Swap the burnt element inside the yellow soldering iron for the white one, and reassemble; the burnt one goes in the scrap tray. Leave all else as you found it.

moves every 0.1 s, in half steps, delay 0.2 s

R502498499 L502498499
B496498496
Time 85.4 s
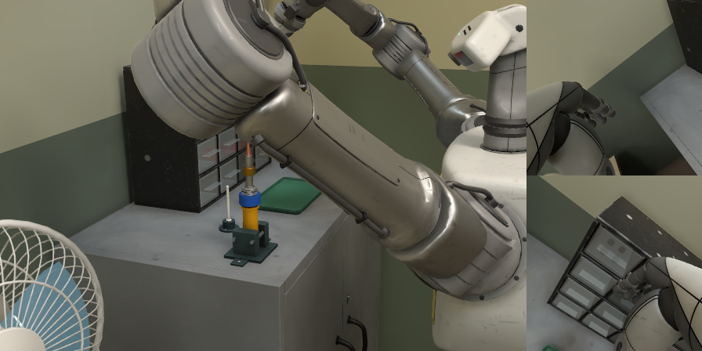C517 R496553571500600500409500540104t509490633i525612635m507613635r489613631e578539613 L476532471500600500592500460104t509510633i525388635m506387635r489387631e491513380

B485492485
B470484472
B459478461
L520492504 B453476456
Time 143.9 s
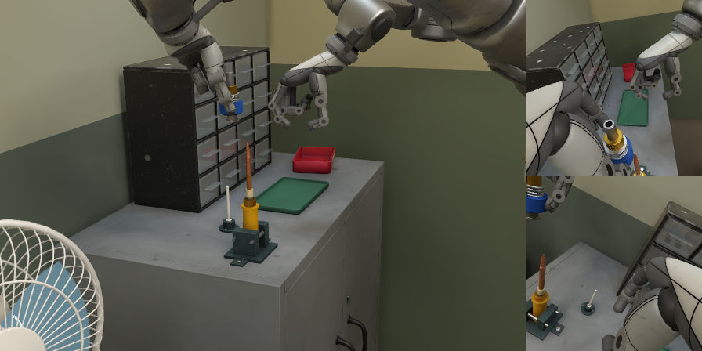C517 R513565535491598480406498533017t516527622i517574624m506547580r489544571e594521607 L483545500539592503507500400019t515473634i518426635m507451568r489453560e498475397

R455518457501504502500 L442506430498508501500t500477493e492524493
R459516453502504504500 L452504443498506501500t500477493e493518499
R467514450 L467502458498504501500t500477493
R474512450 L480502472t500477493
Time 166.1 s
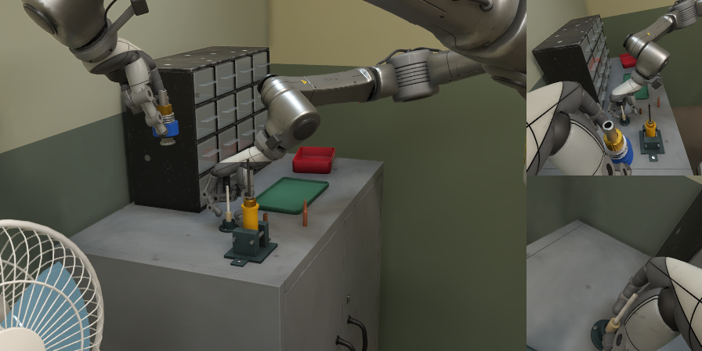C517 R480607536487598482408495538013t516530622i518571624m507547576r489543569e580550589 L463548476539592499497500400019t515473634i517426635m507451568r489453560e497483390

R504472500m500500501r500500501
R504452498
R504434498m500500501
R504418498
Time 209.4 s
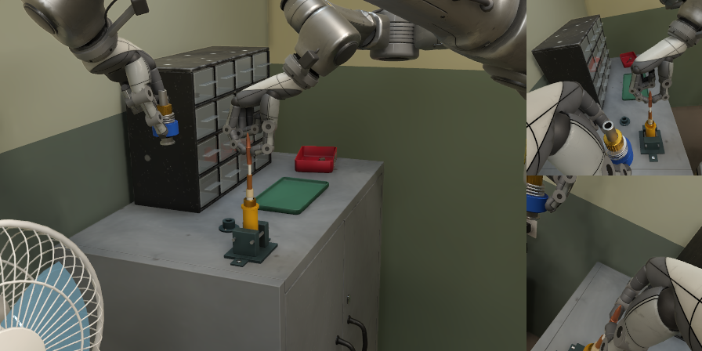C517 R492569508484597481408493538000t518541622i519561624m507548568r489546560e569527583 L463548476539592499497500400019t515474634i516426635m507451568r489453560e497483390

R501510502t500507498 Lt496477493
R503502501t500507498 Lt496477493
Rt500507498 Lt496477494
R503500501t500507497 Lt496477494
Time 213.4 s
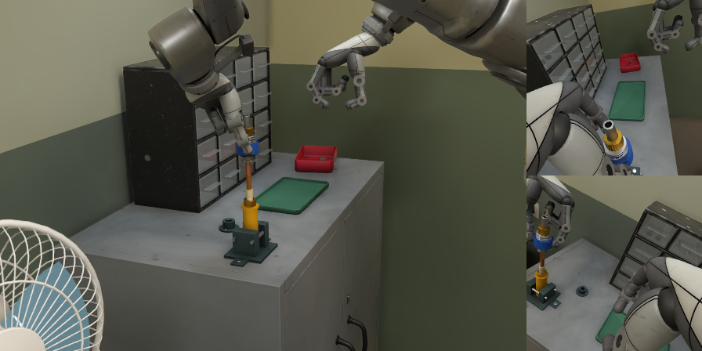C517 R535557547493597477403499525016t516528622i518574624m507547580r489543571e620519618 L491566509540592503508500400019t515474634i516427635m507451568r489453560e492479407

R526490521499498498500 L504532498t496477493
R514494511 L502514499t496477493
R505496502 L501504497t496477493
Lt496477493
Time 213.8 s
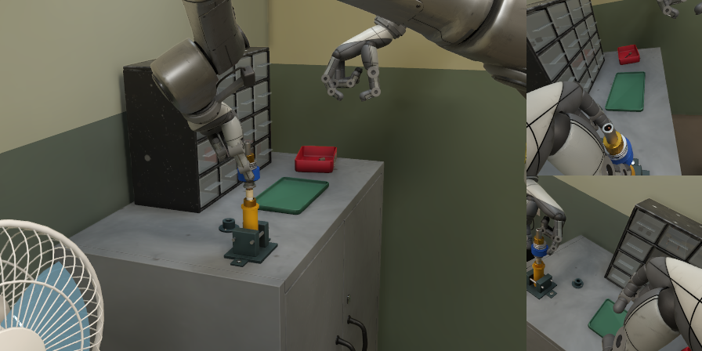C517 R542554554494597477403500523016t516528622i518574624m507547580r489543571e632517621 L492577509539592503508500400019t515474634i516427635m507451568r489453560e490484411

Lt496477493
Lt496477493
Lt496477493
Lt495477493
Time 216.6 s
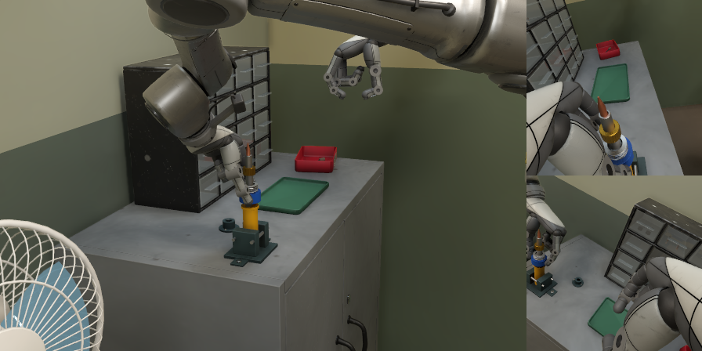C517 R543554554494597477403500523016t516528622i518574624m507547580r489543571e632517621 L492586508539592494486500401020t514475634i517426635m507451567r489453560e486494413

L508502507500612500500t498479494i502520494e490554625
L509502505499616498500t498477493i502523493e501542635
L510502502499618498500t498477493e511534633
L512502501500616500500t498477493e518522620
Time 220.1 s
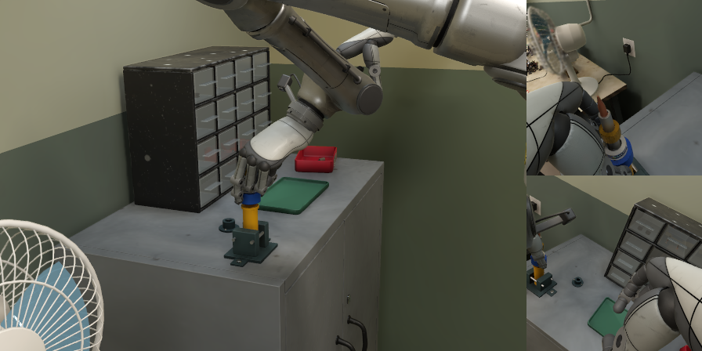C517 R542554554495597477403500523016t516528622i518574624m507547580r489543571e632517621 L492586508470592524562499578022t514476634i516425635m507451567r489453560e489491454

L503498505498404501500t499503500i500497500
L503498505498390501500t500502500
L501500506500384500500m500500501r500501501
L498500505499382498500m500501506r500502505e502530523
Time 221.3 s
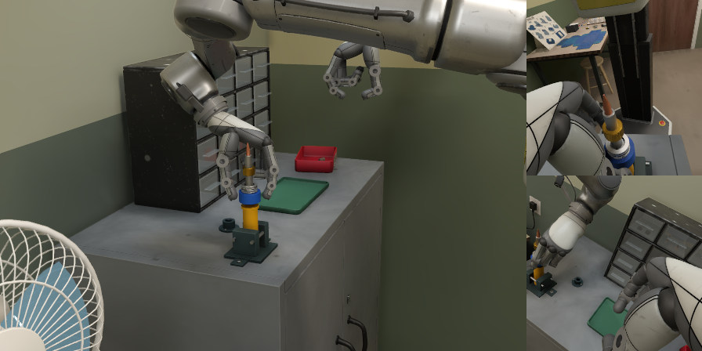C517 R542554554494597476403500523016t516528622i518574624m507547580r489543571e632517621 L492586509510592461403500476026t514478634i516420635m507453579r489456571e486503452

L492498488501382502500e492498355
L494498487503382501500e505482360
L497498490503390501500e516466381
L500500491503402501500e522444421
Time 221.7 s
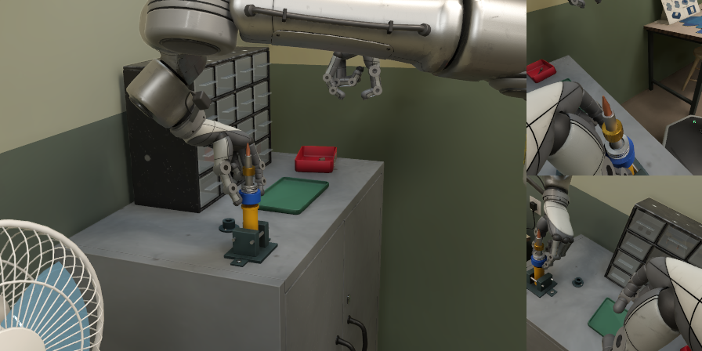C517 R542554554495597476403500523016t516528622i518574624m507547580r489543571e632517621 L491586509533592478447499415026t514478634i516420635m507453580r489456571e483504429

R503500501 L503498492503424501500
L504498494501444502500
L505498496501468502500
L504498498
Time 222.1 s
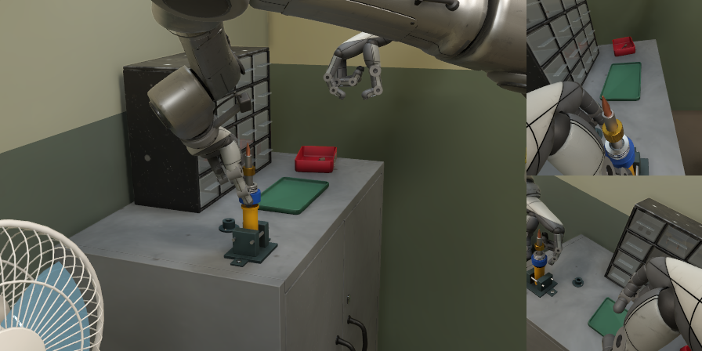C517 R542554554495597477403500523016t516528622i518574624m507547580r489543571e632517621 L491586508540592505514499401026t514478634i516420635m507453580r489456571e488488412

hold
hold
hold
hold
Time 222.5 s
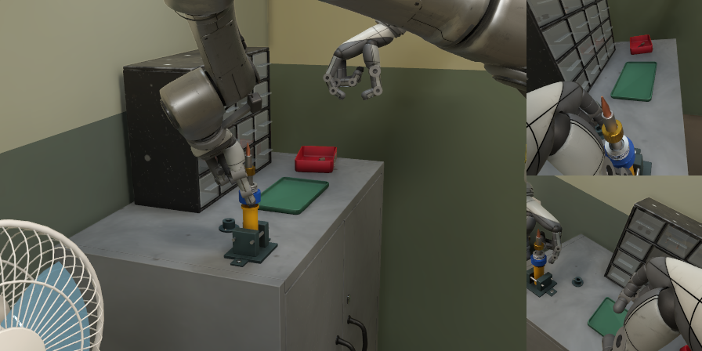C517 R542554554495597476403500523016t516528622i518574624m507547580r489543571e632517621 L491586508539592507519500402026t514478634i516420635m507453580r489456571e489485413

hold
L506498499
hold
hold
Lt500498500i500501500
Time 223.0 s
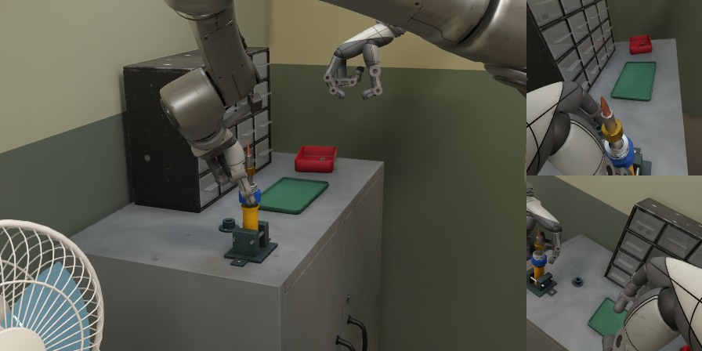C517 R542554554495597477403500523016t516528622i518574624m507547580r489543571e632517621 L491586508539592507519500402026t514478634i516420635m507453580r489456571e489485413

Lt501494500i500504500
L502498499500502500500i500505500
Lt500498500i500505500
Lt500500499i500505500
L503498501501504502500t501494499i501504499
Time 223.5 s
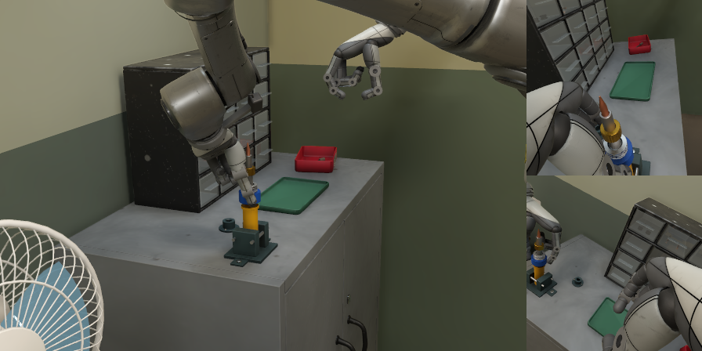C517 R542554554495597477403500523016t516528622i518574624m507547580r489543571e632517621 L491586508539592507518500402021t514475635i516423636m507453580r489456571e489486412

L503500501501518502500t502485497i502512497m500500498r500500498
L503502501500536500500t502476494i502519495m500500496r500500497
L501502502500558500500t502475493i502521494r500500497e477582513
L503504505500580500500t502476493m500500497r500500497
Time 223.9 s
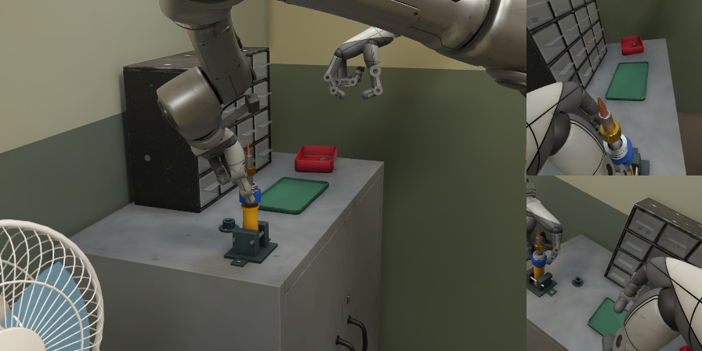C517 R543554554494597477403500523016t516528622i518574624m507547580r489543571e632517621 L492586508539592501504500400019t515474634i517425635m507453578r489456569e487493410

L504504509501600497500t502477493i503522493m500500497r500500497e475580590
L506504508501612497500t502477494m500500497r500500497e481568621
L510506506500618500500t502477494m500500497r500500497e492548639
L512504506500620500500t502477494m500500497r500499497e505536640
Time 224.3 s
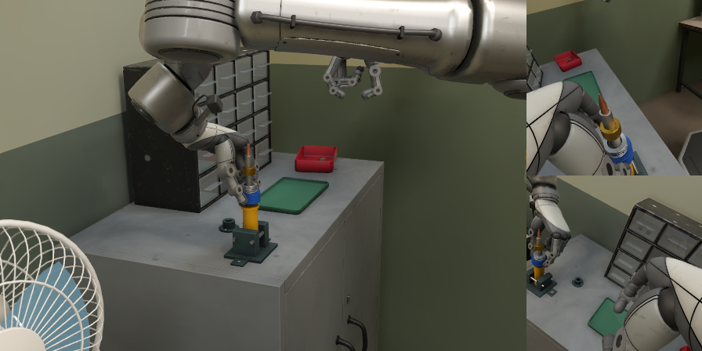C517 R542554554495597477403500523016t516528622i518574624m507547580r489543571e632517621 L491586508531592477439501420018t515473634i516425635m507453574r489456566e482508426

L512504503498620501500t502477493m500500497r500499497e514528635
L512504501498620501500t502477493i504521494m500500497r500499497e521522621
L513504498498620501500t502477493m500499497r500499498e524512604
L512504497498620501500t501477493e529476592
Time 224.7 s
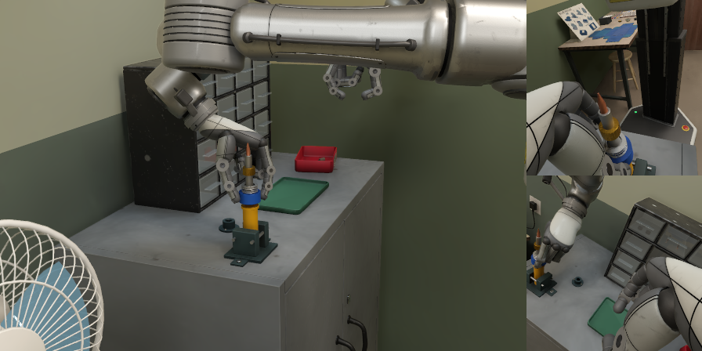C517 R542554554495597477403500523016t516528622i518574624m507547580r489543571e632517621 L492586509506592462401500485018t515473634i516426635m507453570r489455562e483512446

L511504495499620503500t501477493m500499499r500499499e535438585
L509504491499620503500t502477494e533430564
L508504489498620501500t502477494i502522494e531432545
L504504489498618501500t502477494e519448522
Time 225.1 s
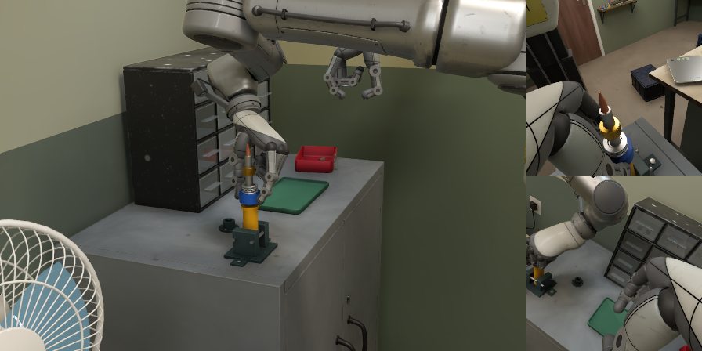C517 R543554554495597477403500523016t516528622i518574624m507547580r489543571e632517621 L492586509474592472426499567018t515472634i518425635m507452568r489454560e489506464

L500504487500620500500t502477494e505464493
L500504487500618500500t502478494e495474471
L498504487500608500500t502478494
L497504490500592500500t502478494
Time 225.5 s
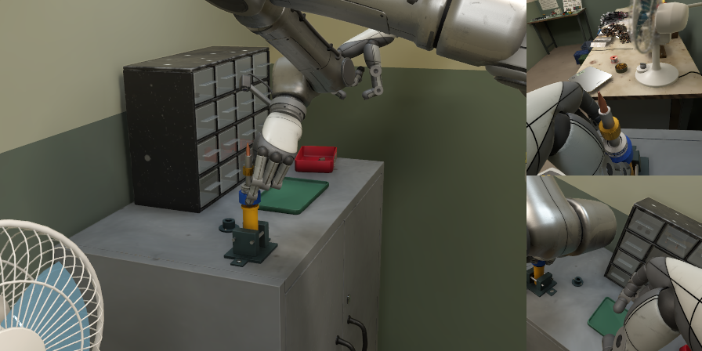C517 R543554554494597476403500523016t516528622i518574624m507547580r489543571e632517621 L492586508461592502505500600018t515472634i517425635m507452568r489454560e492494467

L498502492500572500500t502478494
L499500494500552500500t502477494
L500498496500528500500t502477493
Lt502477493
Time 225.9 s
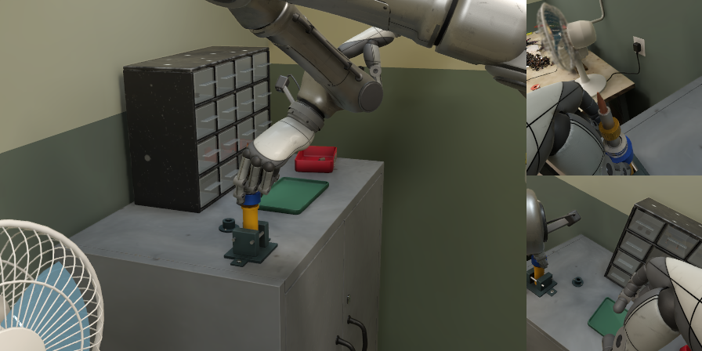C517 R543554554494597476403500523016t516528622i518574624m507547580r489543571e632517621 L492586508470592524562500578018t515473634i517425635m507452568r489454560e490490457

Lt502477493
Lt502477493
Lt502477493
Lt502477493
L498500496t502477493
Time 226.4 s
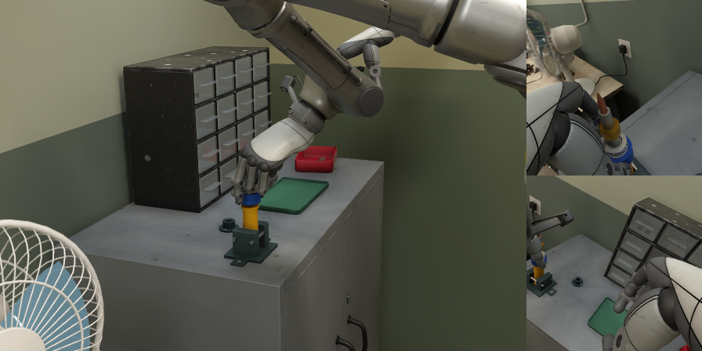C517 R543554554495597476403500523016t516528622i518574624m507547580r489543571e632517621 L492586508472592526568500573018t515472634i517425635m507452568r489454560e489490454

Lt502477493
L498500496t502477493
Lt502477493
Lt502477493
Lt502477493
Lt501488497i501511497
L500498496t500499500i500501500
L501498497500492500500t500501500i500499500
L502498499500474500500
L503498501500450500500t500499500i500499500
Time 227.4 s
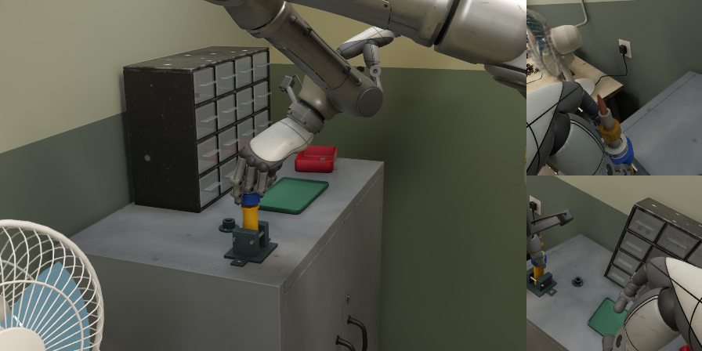C517 R542554554495597476403500523016t516528622i518574624m507547580r489543571e632517621 L492586508471592525566500575021t514475634i517424635m507452568r489454560e489490454

L504498503500428500500t500500499i500499500
L503500505500410500500t500502499i500497500
L501500506500394500500
L501498506498384501500t500501500i500499500e512524543
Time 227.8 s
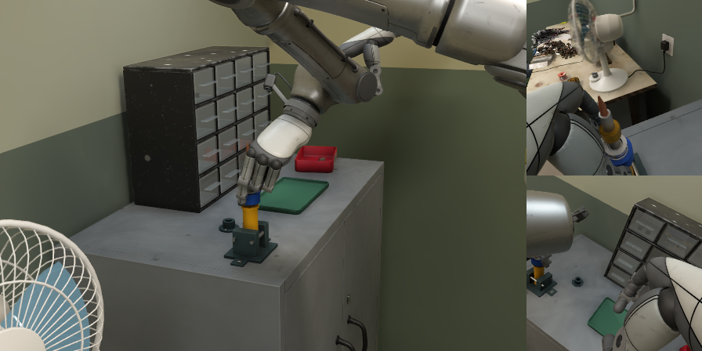C517 R543554554495597477403500523016t516528622i518574624m507547580r489543571e632517621 L492586508462592509522500598023t514476634i517423635m507452568r489454560e491492463

L501498506497382499500t500501501i500499500m500501505r500502505
L499498507500382500500m500501506r500503507
L495500503500382500500m500500506r500502508e491530495
L494500501502382499500m500500507r500501506
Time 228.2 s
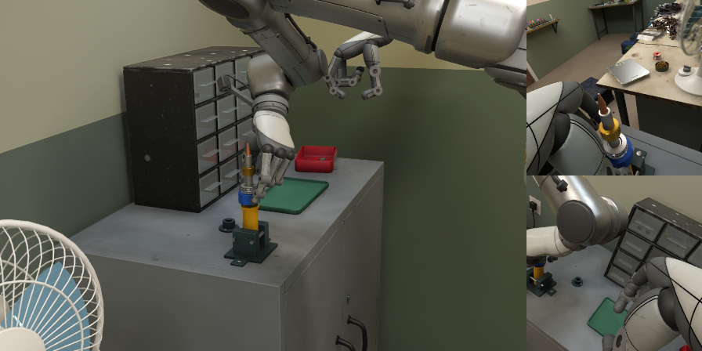C517 R543554555495597476403500523016t516528622i518574624m507547580r489543571e632517621 L492586509469592476439500580026t514478634i517421635m507453572r489456564e492498469

L491498500502380499500m500500506r500500504e480516459
L490500498500382500500e477512442
L490500498500382500500m500500502r500500501e466528407
L490500494502380499500e460544368
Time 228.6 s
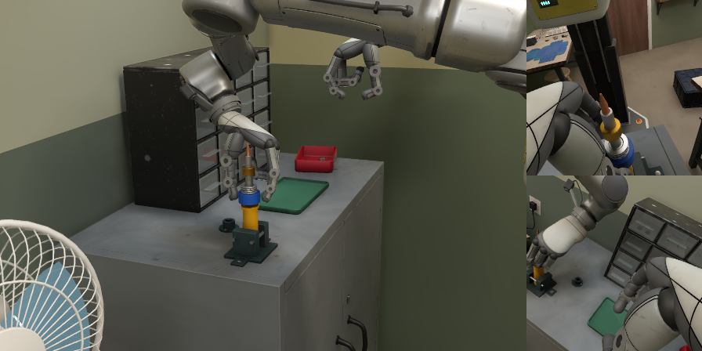C517 R542554554495597476403500523016t516528622i518574624m507547580r489543571e632517621 L492586509498592460400500504026t514478634i517420635m507453579r489457570e488500460

L490498489502382499500e471530354
L492498488503382501500e486516347
L495498489501380502500e501490355
L497498490502386499500e514460382
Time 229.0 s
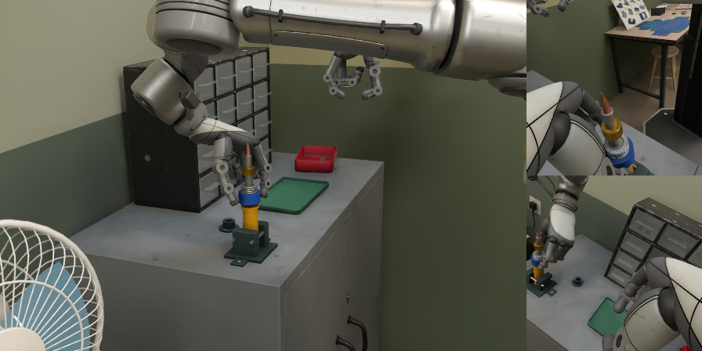C517 R542554554495597476403500523016t516528622i518574624m507547580r489543571e632517621 L491586509526592470425499434026t514478634i517420635m507453580r489457571e483505439

L500496491503398501500e522440416
L501496493503418501500e524426457
L503498496503438501500
L503498496501460502500
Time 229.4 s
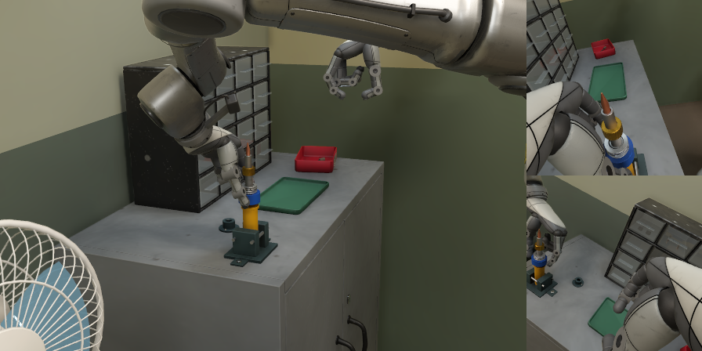C517 R543554554495597477403500523016t516528622i518574624m507547580r489543571e632517621 L491586508540592500501499400026t514478634i517420635m507453580r489457571e487492412

hold
hold
L501500497501500502500
hold
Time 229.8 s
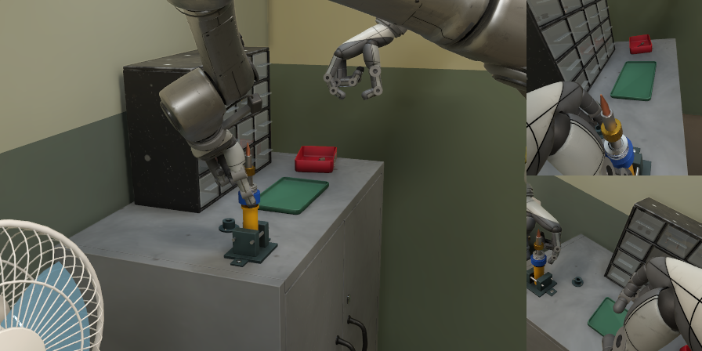C517 R542554554495597476403500523016t516528622i518574624m507547580r489543571e632517621 L491586508539592507519500402026t514478634i517420635m507453580r489457571e489484414

hold
L504496500t501496500i500503500
L505496502500502500500t501494500i500504500
Li500504500
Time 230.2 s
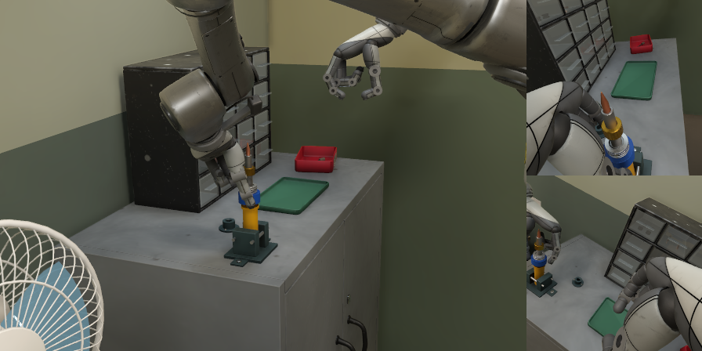C517 R542554554495597477403500523016t516528622i518574624m507547580r489543571e632517621 L491586508539592508519500402025t514478634i517421635m507453580r489457571e489484414

Lt500500499i499504500
L502498499500502500500i500504500
L504498498500504500500t500495499
L503500501500518500500t501486497i501511497m500500498r500499498
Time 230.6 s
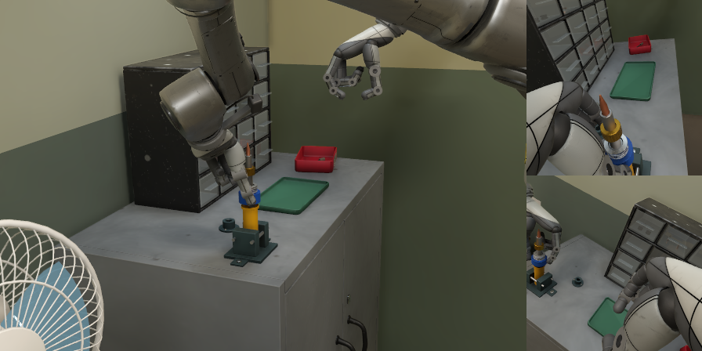C517 R542554554495597477403500523016t516528622i518574624m507547580r489543571e632517621 L491586508539592507518500402021t514475634i516424636m507453580r489457571e489484414

L503502501500536500500t502478495i503519494m500500496r500500497
L501502502500558500500t502476494i503521494r500500497
L502504504500580500500t502476494m500500497r500500497e474586544
L505504506502598499500t502477494i502521494m500500497r500500497e476574587
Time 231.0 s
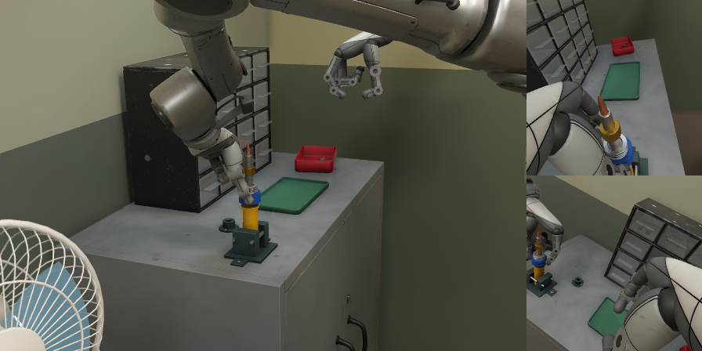C517 R542554554494597477403500523016t516528622i518574624m507547580r489543571e632517621 L491586508539592496492499400018t515473634i517426635m507453576r489456568e486497412

L506506508501612497500t501479494m500500497r500500497e482566620
L510506506499618498500t502479494m500500497r500499497e492554639
L512506506498620501500t502478494m500500497r500499497e506536641
L512504503498620501500t501478494m500500497r500499497e515530633
